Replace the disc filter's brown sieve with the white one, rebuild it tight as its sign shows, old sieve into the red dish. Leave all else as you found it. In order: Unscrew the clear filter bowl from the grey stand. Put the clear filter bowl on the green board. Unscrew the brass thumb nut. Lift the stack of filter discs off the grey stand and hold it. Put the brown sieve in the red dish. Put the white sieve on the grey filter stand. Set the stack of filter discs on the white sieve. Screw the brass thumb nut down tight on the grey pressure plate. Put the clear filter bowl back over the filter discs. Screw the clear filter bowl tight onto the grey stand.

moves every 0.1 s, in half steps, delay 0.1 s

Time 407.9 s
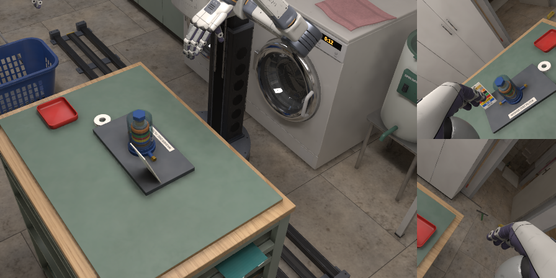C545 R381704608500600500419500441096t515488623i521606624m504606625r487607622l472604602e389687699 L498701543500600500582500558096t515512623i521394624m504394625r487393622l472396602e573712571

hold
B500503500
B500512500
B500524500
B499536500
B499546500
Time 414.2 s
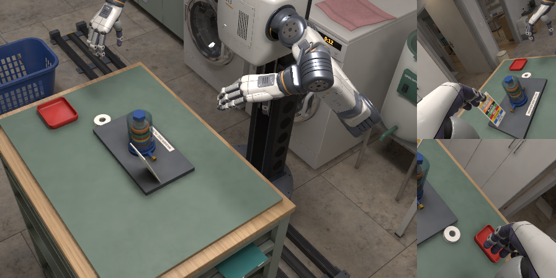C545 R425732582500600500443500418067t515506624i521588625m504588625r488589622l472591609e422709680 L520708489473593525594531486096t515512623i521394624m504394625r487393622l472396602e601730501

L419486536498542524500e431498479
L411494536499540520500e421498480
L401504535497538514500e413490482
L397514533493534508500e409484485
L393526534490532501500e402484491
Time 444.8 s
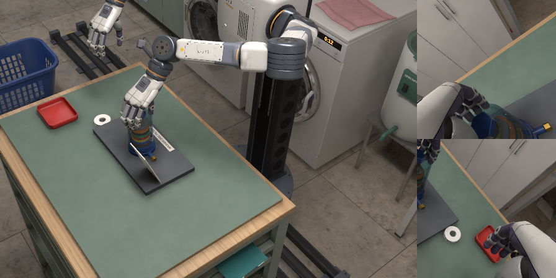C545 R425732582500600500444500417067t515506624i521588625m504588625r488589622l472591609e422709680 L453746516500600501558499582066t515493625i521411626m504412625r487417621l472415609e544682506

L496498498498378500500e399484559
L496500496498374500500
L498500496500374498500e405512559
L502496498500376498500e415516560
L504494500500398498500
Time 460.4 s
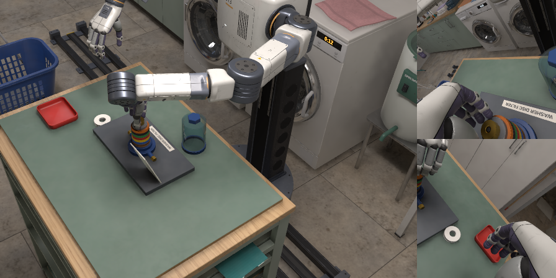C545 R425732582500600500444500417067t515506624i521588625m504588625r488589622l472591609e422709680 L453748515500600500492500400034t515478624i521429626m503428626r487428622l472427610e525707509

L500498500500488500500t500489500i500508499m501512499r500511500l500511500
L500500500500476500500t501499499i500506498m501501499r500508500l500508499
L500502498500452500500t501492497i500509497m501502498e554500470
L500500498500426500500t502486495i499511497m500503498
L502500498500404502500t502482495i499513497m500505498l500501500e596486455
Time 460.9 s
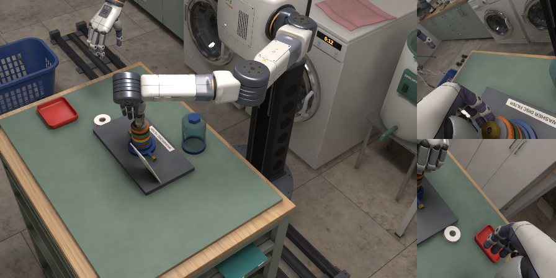C545 R424732582500600500444500417067t515506624i521588625m504588625r488589622l472591609e422709680 L453748516501600499518499402021t514472624i522436626m504436626r487443622l472442609e534707503

L500498500500390502500i499513496
L500498500500392502500t502484496
L500500502500398502500
L500498502500406502500e554444496
L500498502500412502500
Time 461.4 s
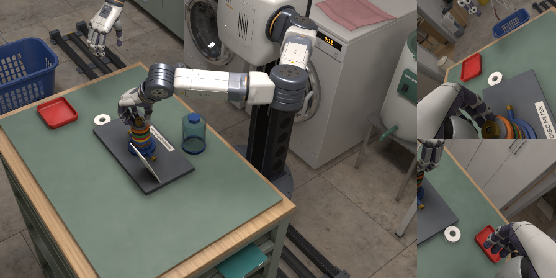C545 R425732582500600500444500417067t515506624i521588625m504588625r488589622l472591609e422709680 L453748516501600499589499455020t514471624i522436626m504436626r487444622l472442609e555698498

L498498500500416502500e517434513
L498500500500418502500
L498498502500420500500t504484495e484440523
L498498502500418500500
L498500502500410500500e455448533
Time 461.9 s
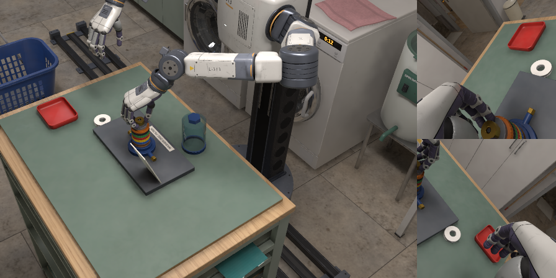C545 R425732582500600500444500417067t515506624i521588625m504588625r488589622l472591609e422709680 L453748516500600500596500527020t514471624i522436626m504436626r487444622l472442609e554683502

L498500502500400500500
L498498502498392500500e418460550
L496498500498386498500
L496498500500382498500e401480563
L496498500500382500500
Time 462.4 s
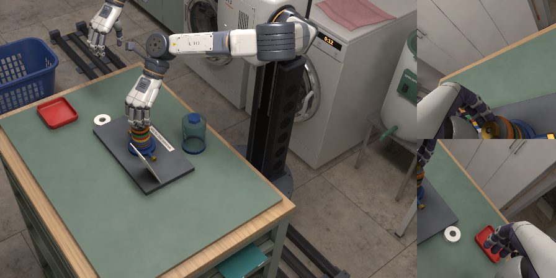C545 R425732582500600500444500417067t515506624i521588625m504588625r488589622l472591609e422709680 L452748516500600500535500594020t514472624i522437626m504436626r487444622l472442609e535675514

L498498500500380500500t505484495e405510559
L498498500500380498500
L498498500500380498500
L498500500500382498500e429546545
L498498500500406500500
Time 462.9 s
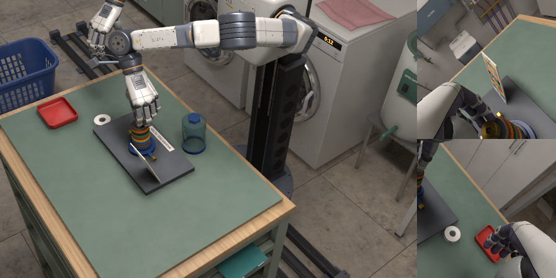C545 R425732582500600500444500417067t515506624i521588625m504588625r488589622l472591609e422709680 L452748515500600499436500576020t515472624i522437626m504437626r487444622l472442609e514682527

L498498500500452500500
hold
L498498500502498500500
hold
L496498500502502500500t502492498i499506498m500503499
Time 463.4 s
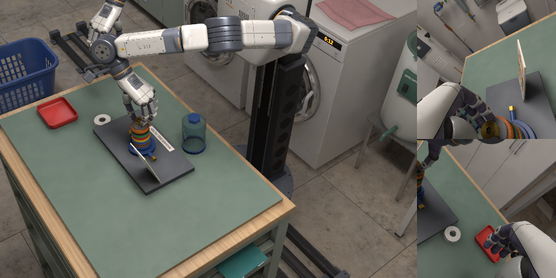C545 R425732582500600500444500417067t515506624i521588625m504588625r488589622l472591609e422709680 L452748515500600499415500552020t515471624i522436626m504436626r487444622l472442609e511685529

L498498500502508500500t500501500i500501500m500501500
L498498500502518500500t500502500i500498500m500498500r500498500l500498500
L498500502502526500500t500504500i500496500m500496500r500495500l500495500
L498500502502548500500t500507500i500490499m500492499r500487500l500490500
L498500502500580498500t500505500i500493499m500492499r501490500l500490501e542464479
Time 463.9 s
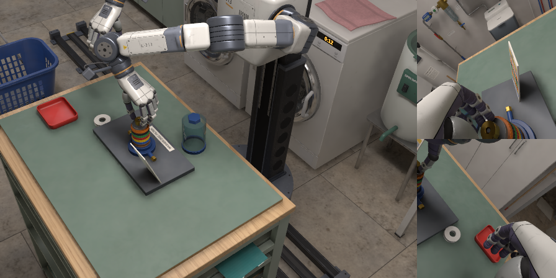C545 R425732582500600500444500417067t515506624i521588625m504588625r488589622l472591609e422709680 L452748515500600500428500569029t514476624i522431626m504432626r487438622l472437609e514682527

L500500502500604498500i500496499m500496499r500489500l500489500
L502500504500612500500t501500500i499500500e573464457
L502500502502612500500i499501500m500501500
L502500502500612500500r500499500e586486448
L502500502500612500500
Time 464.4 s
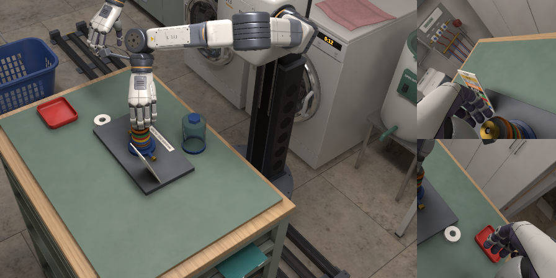C545 R425732582500600500444500417067t515506624i521588625m504588625r488589622l472591609e422709680 L452748516500600500518500598035t515478624i521428625m504428625r487428622l472426609e532675516

L504500502500612500500e592514445
L504500500502610500500
L502500500502606500500
L502502498502600500500e563538462
L500502498500590500500
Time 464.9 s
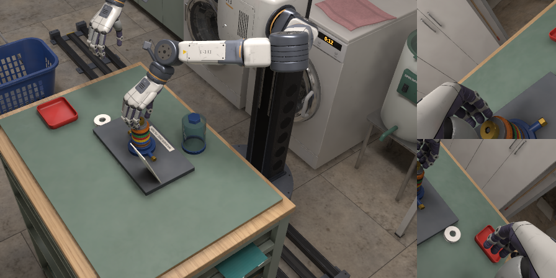C545 R425732582500600500444500417067t515506624i521588625m504588625r488589622l472591609e422709680 L453748516500600500591500541035t515478624i521428625m504428625r487428622l472426609e553682503

L500500496500582500500
L500500498502580500500e518566473
L500502496502580500500e506584474
L502504496502584500500
L502502496500590500500
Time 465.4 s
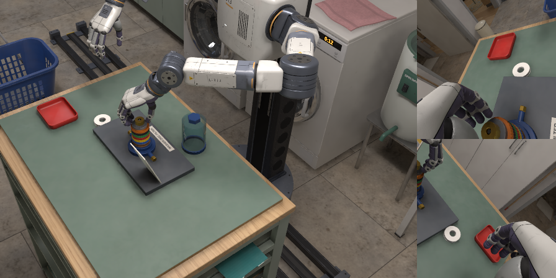C545 R425732582500600500444500417067t515506624i521588625m504588625r488589622l472591609e422709680 L453748516500600500595500468035t515478624i521428625m504428625r487428622l472426609e556698497

L500500498500594500500
L500500500500602500500e427532515
L498502500500610500500
L498500498498614500500
L498502498498614500500e382504558
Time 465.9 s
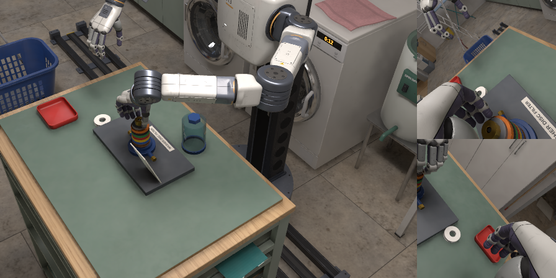C545 R425732582500600500444500417067t515506624i521588625m504588625r488589622l472591609e422709680 L453748515500600500532500405035t515478624i521428625m504428625r487428622l472426609e537707502

L498500500500590500500
L500498502500546498500
hold
hold
hold
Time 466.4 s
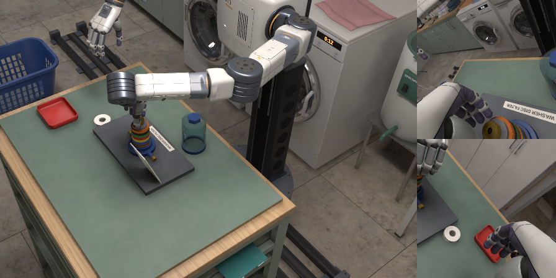C545 R425732582500600500444500417067t515506624i521588625m504588625r488589622l472591609e422709680 L453747515500600501492501400035t515478624i521428625m504428625r487428622l472426609e524706509

hold
L498500500498498500500t500495500i500506500m500505500r500507500l500506500
L498500500498494500500t500489500i500512500m500511500r500513500l500513500
L500500500498486500500t500489500i500512500m500511500
L502500500500476500500t500493500i500501499m500504500r500505500l501505500
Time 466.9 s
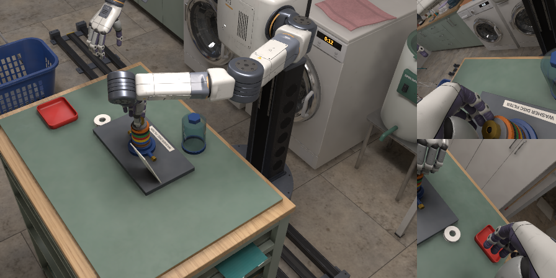C545 R425732582500600500444500417067t515506624i521588625m504588625r488589622l472591609e422709680 L453747516500600500497500400022t515473625i521435626m504436625r487438622l472437609e526706509

L502502498500452502500t501497498i500502498m500497499
L500502498500426502500t502491497i500505498m501498499e579498456
L500500500500402500500t503487496i499509498m501501499l500499500
L502500502500390500500i499509498e603478461
L502500504500392502500t503487497i499511497m500505499r500502499l500501500
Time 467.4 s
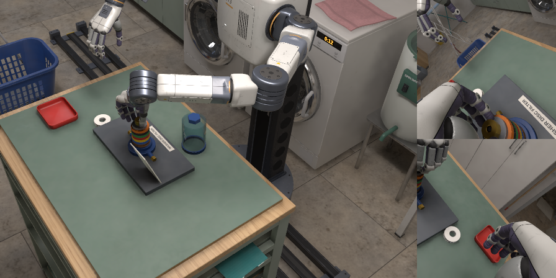C545 R425732582500600500444500417067t515506624i521588625m504588625r488589622l472591609e422709680 L453748515501600499561498421021t514471624i521434626m504434625r487439622l473437609e545704499

L500500504500400502500l500502500
L498500504502406502500e556450496
L498500504500412502500t504486496
L500500502500418502500e517434513
L498500504500420502500
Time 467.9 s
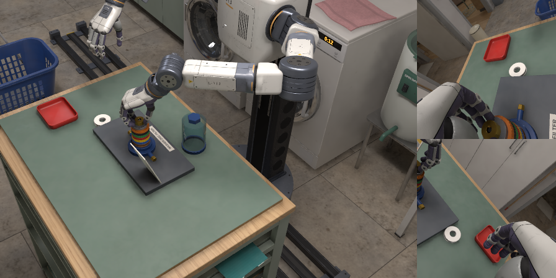C545 R425732582500600500444500417067t515506624i521588625m504588625r488589622l472591609e422709680 L453748516500600500600500491021t514471624i521435625m504436625r487441621l473439609e557692499

L498500504500418500500e484436525
L498500504498418500500
L496500502498412500500e451448535
L496500502498402500500
L496500502498392500500e416460550
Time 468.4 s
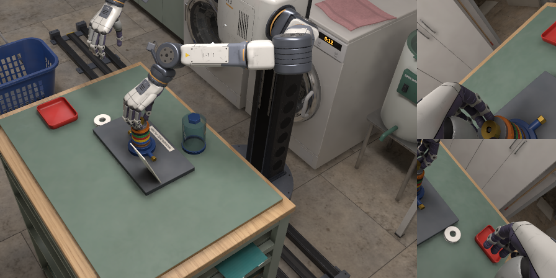C545 R425732582500600500444500417067t515506624i521588625m504588625r488589622l472591609e422709680 L453748516500600501577500564021t514471624i521435625m504435625r487441621l473439609e549678506

L494500500498384498500t506486496
L494500500498382498500e399482563
L494500500498382500500
L496500500498380500500e405510561
L496500498500382498500
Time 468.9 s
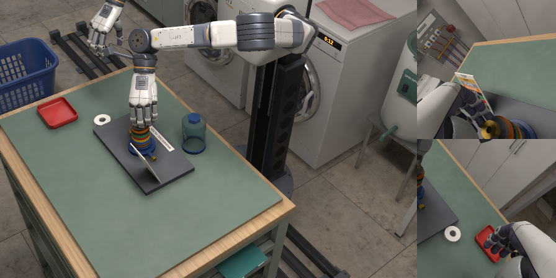C545 R425732582500600500444500417067t515506624i521588625m504588625r488589622l472591609e422709680 L452748516499600500483500599021t515471624i521435625m504436625r487441621l473439609e525676520

L496500498500380498500
L496500498500380498500e429546545
L496500498500406498500
L496500498498452498500
hold
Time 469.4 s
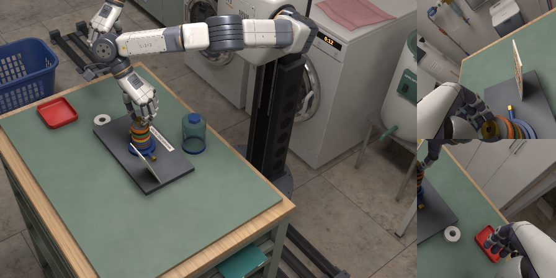C545 R425732582500600500444500417067t515506624i521588625m504588625r488589622l472591609e422709680 L452748515500600500415500553021t515471624i521434625m504435625r487441621l473439609e511684529

L498500498500498500500
hold
L498502498
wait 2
L498500498
L498500498500502500500t503492498i500507498m500502499
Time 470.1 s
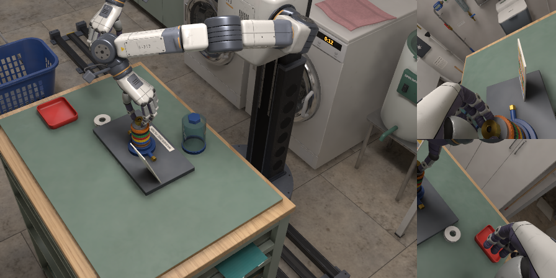C545 R425732582500600500444500417067t515506624i521588625m504588625r488589622l472591609e422709680 L452748516500600500415500552021t515471624i521434625m504436625r487441621l473439609e511685529

L496500498500508500500t500499500i500501500m500501500
L496500498500516500500t500502500i500498500m500498500r500498500l500498500
L496500498500524500500t500504500i500496500m500496500r500496500l500496500
L498500500500542498500t500506500i500495500m500494500r500490500l500491500
L500498502500574498500i500496500m500494500r500489500l500490500
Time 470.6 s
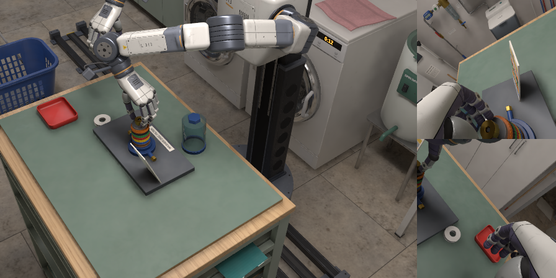C545 R425732582500600500444500417067t515506624i521588625m504588625r488589622l472591609e422709680 L452748515500600500426500567029t515475624i521430626m504431625r487436621l472434609e513682527

L500498502500602500500m500497500l500491500e558456468
L502498502500612500500l500495500
L504498502500612500500
L502500502500612500500e584484448
L500500502500612500500
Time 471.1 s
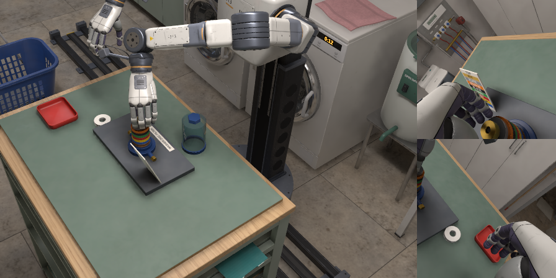C545 R425732582500600500444500417067t515506624i521588625m504588625r488589622l472591609e422709680 L452747516500600500513500599035t515478624i521428626m504428625r487428621l472426609e531674516

L502500502500612500500e592510445
L504500500500610500500
L504500498500606500500
L502502498502602500500e567542459
L500502498502594500500
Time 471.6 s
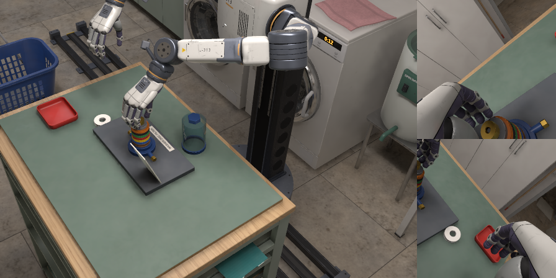C545 R425732582500600500444500417067t515506624i521588625m504588625r488589622l472591609e422709680 L453747516500600499590500544035t515478624i521428626m504428625r487428621l472426609e553681504

L500502498502584500500
L500502498500580500500
L500500498500582500500e504576476
L500500496500582500500e487592479
L502504494500586498500
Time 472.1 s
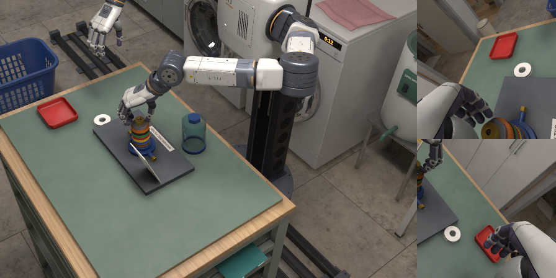C545 R425732582500600500444500417067t515506624i521588625m504588625r488589622l472591609e422709680 L453747516500600499596500471035t515478624i521428626m504428625r487428621l472426609e556698497

L502502496500594498500
L500500500500602500500
L498500500500606500500
L498502498500610500500e399512539
L498502498500614500500
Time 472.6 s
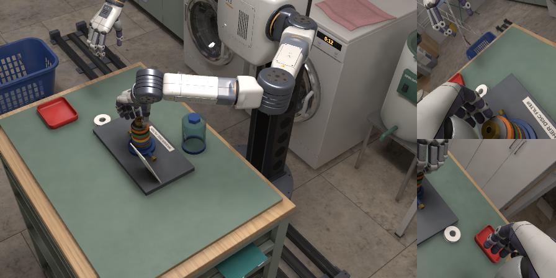C545 R425732582500600500444500417067t515506624i521588625m504588625r488589622l472591609e422709680 L453747515500600500536500407035t515478624i521428626m504428625r487428621l472426609e538708502

L498500500500596500500
L500500502498554498500
L500500500496518498500
hold
L502500498
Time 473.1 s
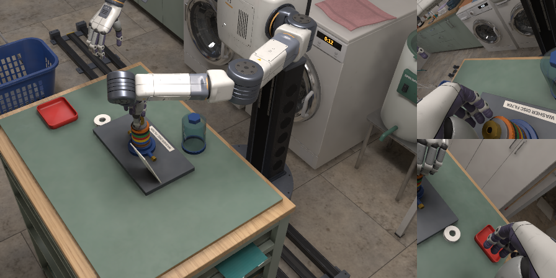C545 R425732582500600500444500417067t515506624i521588625m504588625r488589622l472591609e422708680 L453747515500600500492500400035t515478624i521428626m504428625r487428621l472426609e524708509

L500500500500500500500
Lt500491501i500510500m500509500r500509500l500509500
L500500500500498500500t500489501i500513500m500512500r500511500l500512500
L500500500500494500500t500488500i500512500m500512500r500511500l500512500
L500500498500484500500t501496499i500502499m500499500r500504500l500504500
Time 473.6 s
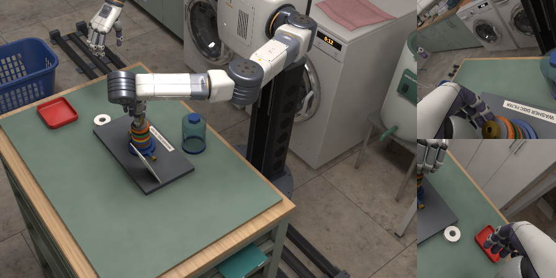C545 R425732582500600500444500417067t515506624i521588625m504588625r488589622l472591609e422708680 L453747516500600500494500400021t514473626i522435627m504437626r487438621l472437609e525708509

L500502498500468500500t502490496i499504497m501498498e534494480
L500502498500444500500t502488496i499505497m501499498
L502498500500418500500t502492497i499505498
L502498502500398502500t502492498i499507499
L502498502500390502500t502491497i499508498m500502499e603482461
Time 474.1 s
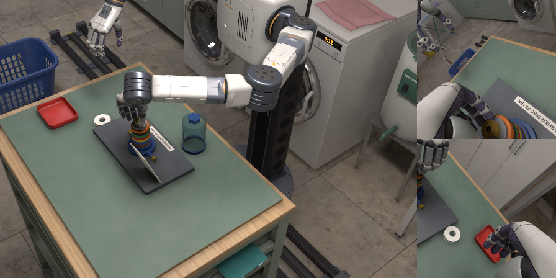C545 R425732582500600500444500417067t515506624i521588625m504588625r488589622l472591609e422709680 L453748515501600499550499413022t514471624i521434626m504434625r487439621l472437609e542707500

L500498502500394502500t502489497m500503499
L498498504500400502500t503488497i500509497e567454489
L498498504500406502500t503487496i500510497
L498498502500412502500e528444506
L498498502500414500500
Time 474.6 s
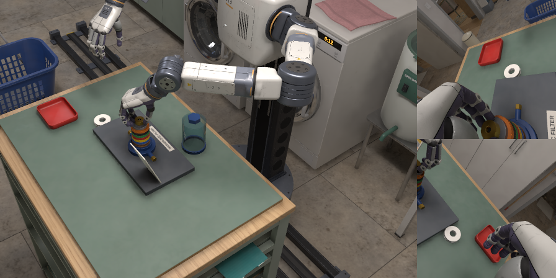C545 R425732582500600500444500417067t515506624i521588625m504588625r488589622l472591609e422709680 L453748516500600500599500483021t514471624i521435625m504435624r487439621l472437609e557696498

L498498502500416500500
L498498502500416500500e479472513
L498498502498412500500e463490511
L496498502498400500500
L496498502500390500500
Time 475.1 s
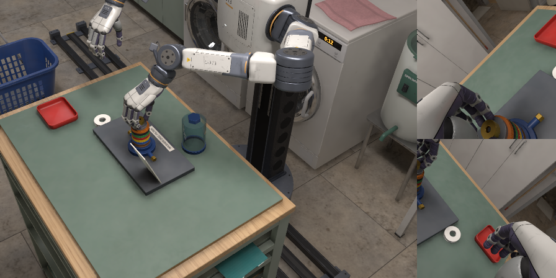C545 R425732582500600500444500417067t515506624i521588625m504588625r488589622l472591609e422709680 L453748516500600500581500558021t514471624i522435625m504435625r487439621l472437609e551689501

L496498500498384500500
L494498500498380498500e398474555
L496498500498380498500t505487497e397474565
L496498498498380498500
L496498498500380498500e411502564
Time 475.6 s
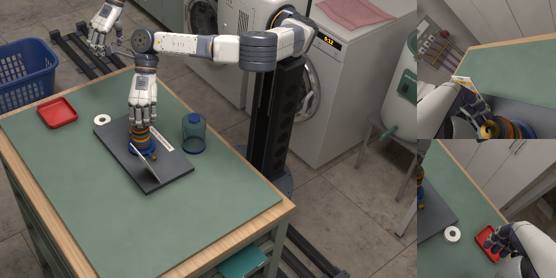C545 R425732582500600500444500417067t515506624i521588625m504588625r488589622l472591609e422709680 L452748516499600500490500599021t514471624i521435625m504435625r487439621l472437609e527685514

L498498498500380498500e417496570
L498498498500380498500
L498498498498394498500e440528548
L498498498500436498500
hold
